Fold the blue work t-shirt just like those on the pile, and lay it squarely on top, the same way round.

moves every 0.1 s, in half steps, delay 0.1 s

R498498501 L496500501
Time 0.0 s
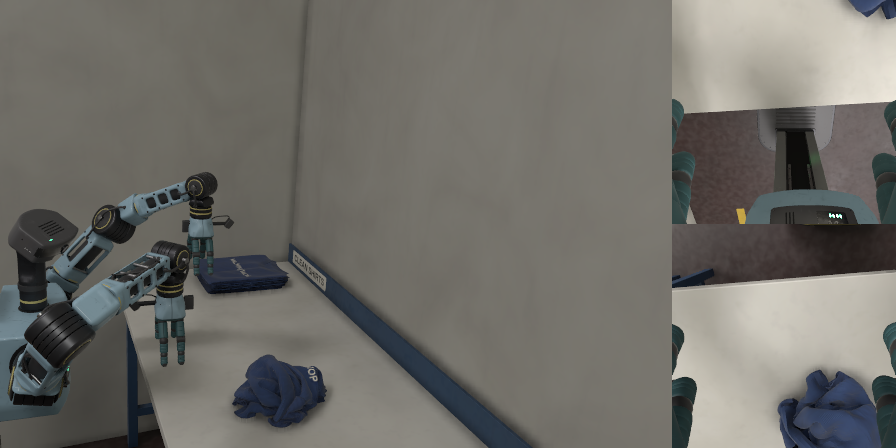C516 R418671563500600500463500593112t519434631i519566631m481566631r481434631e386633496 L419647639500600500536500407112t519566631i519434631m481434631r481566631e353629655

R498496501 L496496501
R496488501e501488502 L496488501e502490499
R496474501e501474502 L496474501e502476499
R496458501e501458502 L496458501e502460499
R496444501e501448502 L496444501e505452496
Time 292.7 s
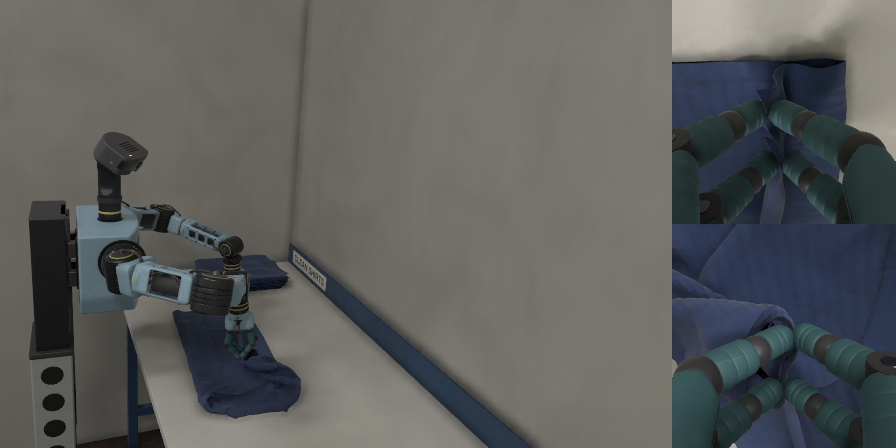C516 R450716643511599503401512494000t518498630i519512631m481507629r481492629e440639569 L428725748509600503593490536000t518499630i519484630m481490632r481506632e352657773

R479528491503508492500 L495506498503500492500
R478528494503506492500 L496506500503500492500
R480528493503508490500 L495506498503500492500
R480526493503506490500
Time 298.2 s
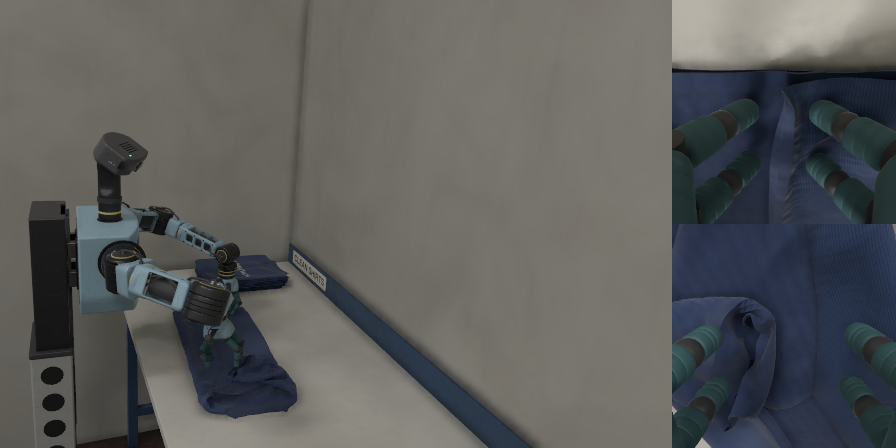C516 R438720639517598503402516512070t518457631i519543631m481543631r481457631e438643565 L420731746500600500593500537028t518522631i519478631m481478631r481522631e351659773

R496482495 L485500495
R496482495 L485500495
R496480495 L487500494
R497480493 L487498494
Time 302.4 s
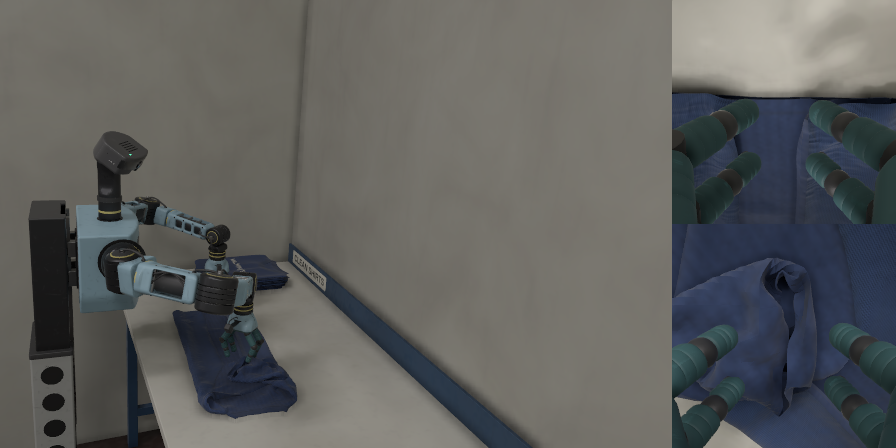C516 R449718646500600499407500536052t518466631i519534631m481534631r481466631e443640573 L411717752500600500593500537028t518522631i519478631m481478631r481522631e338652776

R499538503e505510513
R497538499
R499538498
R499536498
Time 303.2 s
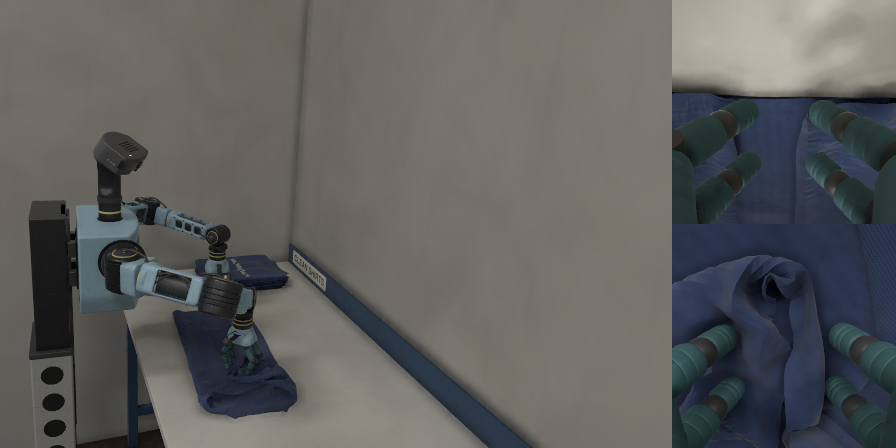C516 R449730647500600500408500540052t518466631i519534631m481534631r481466631e444644577 L411717752500600500593500537028t518522631i519478631m481478631r481522631e338652776

hold
Rt500505500i500495500m500495500r500505500
hold
Ri500495500m500495500r500505500
Rt500505500i500495500m500495500r500505500
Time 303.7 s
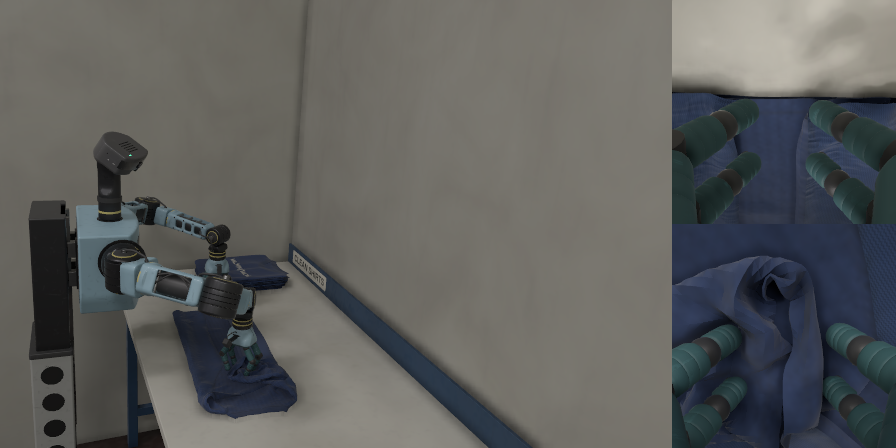C516 R449730647500600500408500540046t518469631i519531631m481531631r481469631e444645577 L411717752500600500593500537028t518522631i519478631m481478631r481522631e338652776

Rt500505500i500495500m500495500r500505500
Ri500495500m500495500r500505500
Rt500505500i500495500m500495500r500505500
Rt500504500i500495500m500495500r500505500
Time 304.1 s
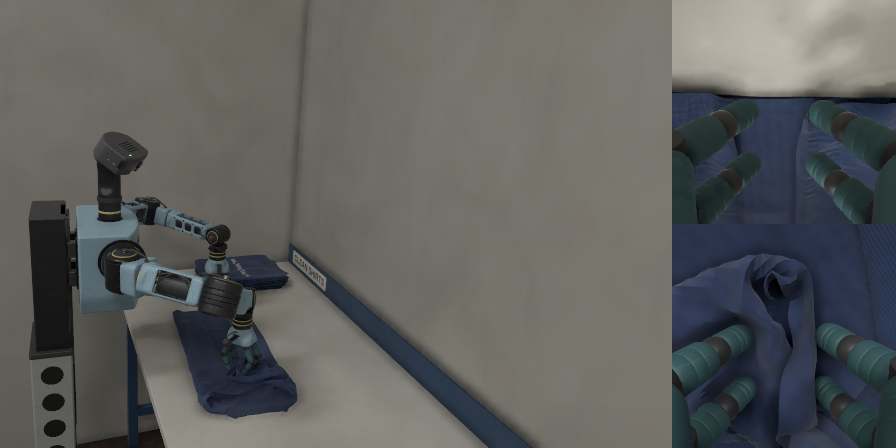C516 R449730647500600500408500540034t518475631i519525631m481525631r481475631e444645577 L411717752500600500593500537028t518522631i519478631m481478631r481522631e338652776

Rt500504500i500495500m500495500r500505500
Rt500504500i500495500m500495500r500505500
Rt500504500i500495500m500495500r500505500
Rt500504500i500495500m500495500r500505500
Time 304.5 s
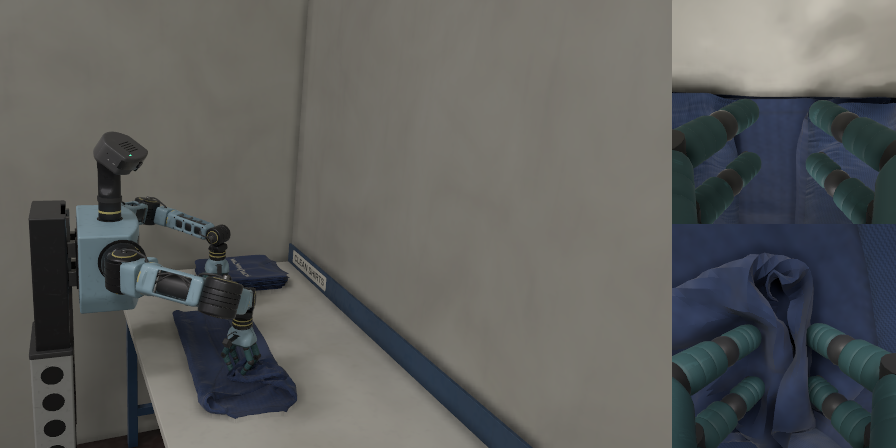C516 R449730647500600500408500540023t518480631i519519631m481519631r481480631e444645577 L411717752500600500593500537028t518522631i519478631m481478631r481522631e338652776

Rt500504500i500495500m500495500r500505500
Rt500504500i500495500m500495500r500505500
Rt500504500i500495500m500495500r500505500
Rt500504500i500495500m500495500r500505500
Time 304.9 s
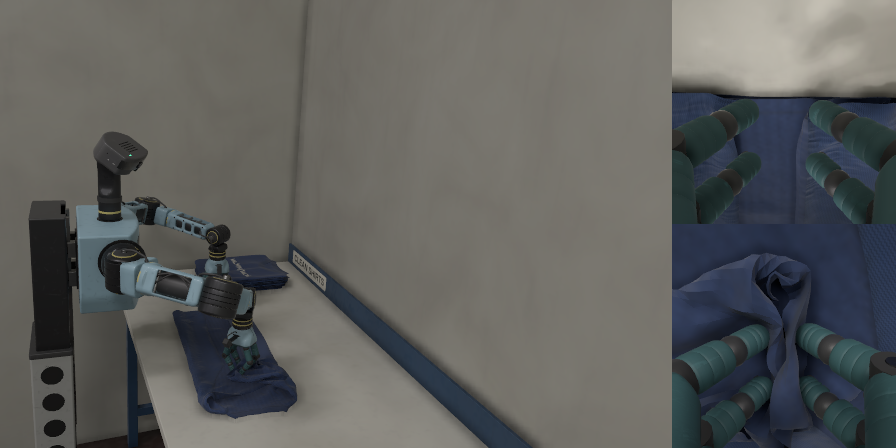C516 R449730647500600500408500540013t518485631i519514631m481514631r481486631e444645577 L411717752500600500593500537028t518522631i519478631m481478631r481522631e338652776

Rt500504500i500495500m500495500r500505500
Rt500505500i500495500m500495500r500505500
Rt500505500i500495500m500495500r500506500
Rt500505500i500495500m500495500r500506500
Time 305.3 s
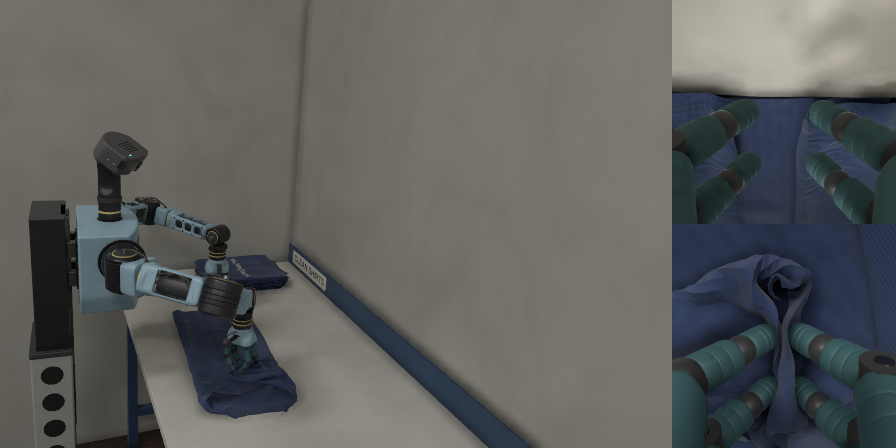C516 R449730647500600500408500540003t518490631i519509631m481509631r481490632e444645577 L411717752500600500593500537028t518522631i519478631m481478631r481522631e338652776

Rt500505500i500494500m500494500r500507499
Rt500506499i500493499m500493499r500508498
Rt500503499i500496498m500495498r500506498
Rt500510496i500485493m500485493r500516493
Rt500517492i500476487m500476487r500526487
Rt500521489i500470482m500470482r500531481
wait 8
R493490494500496500500
R489482489500492500500
R486474486500488500500
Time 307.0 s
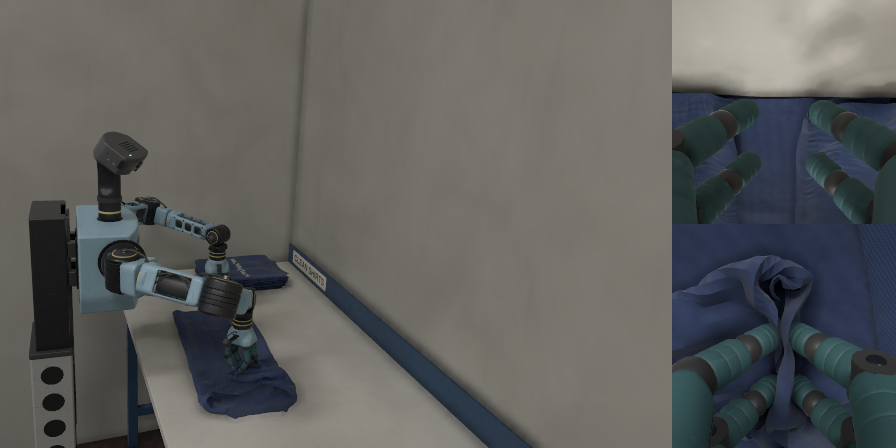C516 R449730647500600500408500539000t518492632i519508632m481508633r481492633e444644577 L411717752500600500593500537028t518522631i519478631m481478631r481522631e338652776

R485474484500486500500
R481484479500482500500
R478494477500478500500
R476502473500474500500
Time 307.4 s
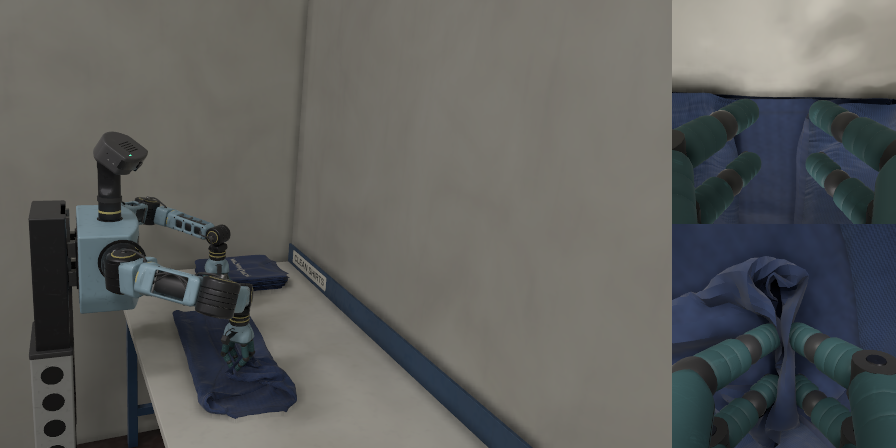C516 R447726645500600500405500532000t518492632i519508632m481508633r481492633e443643574 L411717752500600500593500537028t518522631i519478631m481478631r481522631e338652776

R474506472498472501500
R473508470498472501500
R474508472498474501500
R479504480
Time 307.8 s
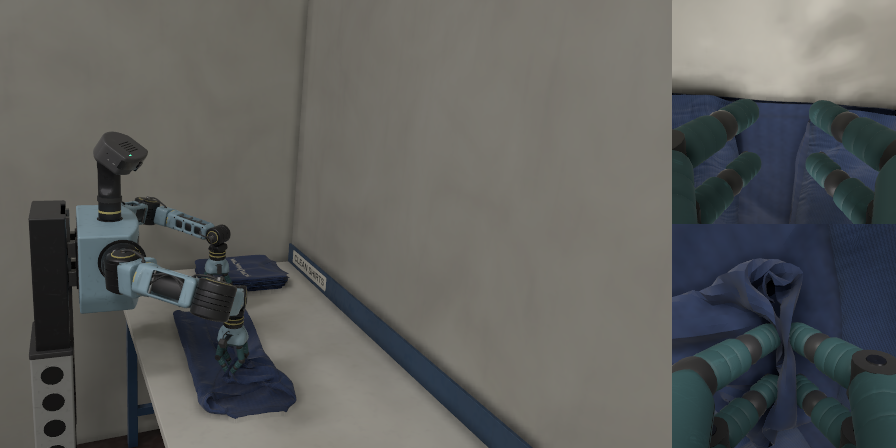C516 R443727641500600500402500518000t518492632i519508632m481508633r481492633e441643570 L411717752500600500593500537028t518522631i519478631m481478631r481522631e338652776

R489502487500490500500
hold
hold
hold
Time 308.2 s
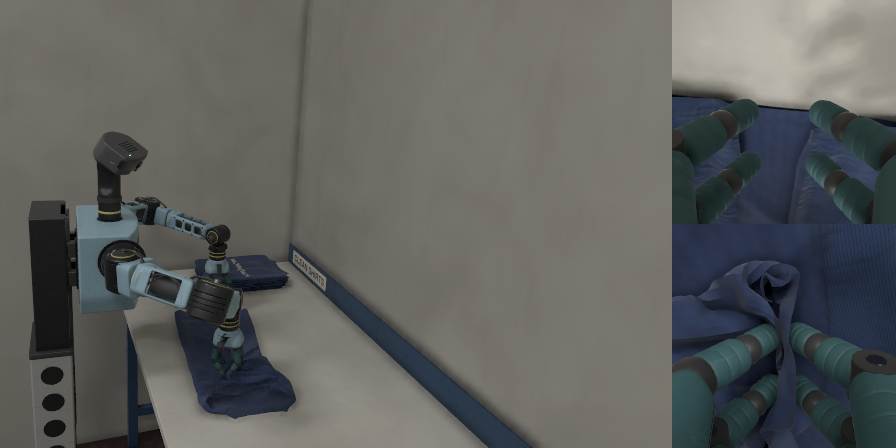C516 R441727638500600500401500510000t518492632i519508632m481508633r481492633e440643567 L411717752500600500593500537028t518522631i519478631m481478631r481522631e338652776

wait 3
R498502501t500519490i500472483m500471483r500530482
R499506503t500512493i500481489m500480488r500520488
R501508502t500499497i500498496m500498495r500502495
R501510502t500491499i500509499m500509498r500491498
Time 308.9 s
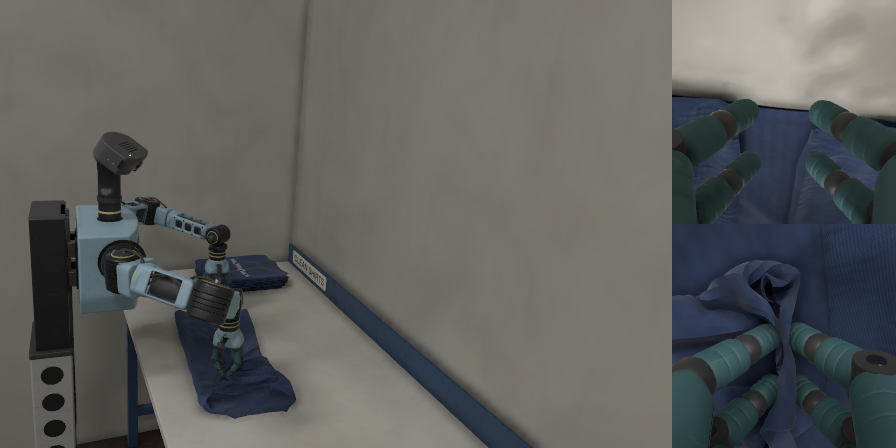C516 R441728638500600500401500510000t518491632i519507632m481508632r481492633e440644568 L411717752500600500593500537028t518522631i519478631m481478631r481522631e338652776

R501510502t500490500i500511499m500510499r500490499
R499510503i500512500m500511500r500489500
Rt500497500i500506500m500505500r500495500
Ri500502500m500501500
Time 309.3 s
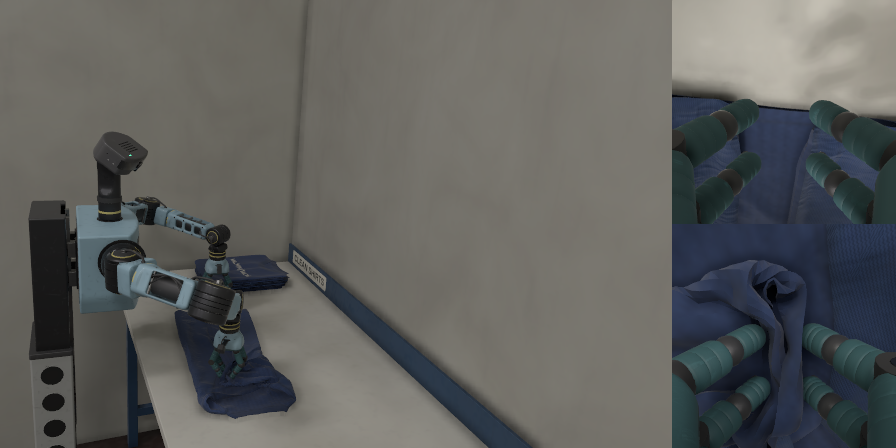C516 R441730639500600500401500510020t518481631i519518631m481518631r481482631e440644569 L411717752500600500593500537028t518522631i519478631m481478631r481522631e338652776

R500500500
Rt500503499i500497499m500497499r500503499
Rt500506499i500492498m500493498r500509498
Rt500507498i500489497m500490497r500511497
Rt500506498
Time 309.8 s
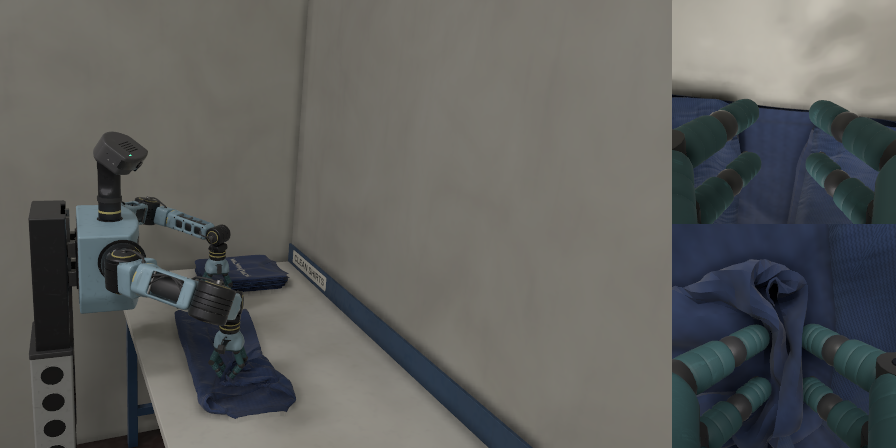C516 R441730639500600500401500510013t518485630i519515630m481515630r481486630e440644569 L411717752500600500593500537028t518522631i519478631m481478631r481522631e338652776

R496500500t500503499i500496499m500496499r500504499
R488500498t500500501i500500501m500500501r500500501
R480500499i500503501m500502501r500498501
R474500500t500499501i500503501m500503501r500497501
